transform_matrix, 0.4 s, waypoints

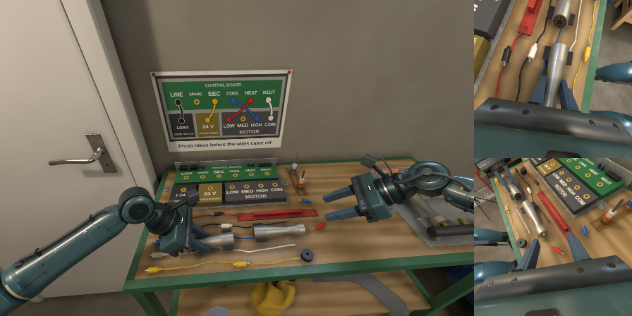R 436 -281 90, 27 70 -67, 94 -35 1, 53. L 408 51 19, 3 -59 -81, -100 -6 0, 26. Base. Head -5 36. Camera 117 -8 494, 81 -7 -58, -9 -100 0
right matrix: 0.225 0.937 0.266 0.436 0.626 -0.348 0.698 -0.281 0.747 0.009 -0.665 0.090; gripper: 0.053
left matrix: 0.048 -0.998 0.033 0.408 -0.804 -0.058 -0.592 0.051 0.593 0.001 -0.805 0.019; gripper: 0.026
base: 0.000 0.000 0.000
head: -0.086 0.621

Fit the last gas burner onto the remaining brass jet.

right matrix: 0.000 1.000 0.011 0.427 0.667 -0.008 0.745 -0.189 0.745 0.007 -0.667 0.076
left matrix: 0.048 -0.998 0.034 0.408 -0.804 -0.058 -0.592 0.050 0.593 0.001 -0.805 0.019; gripper: 0.000
head: -0.088 0.621
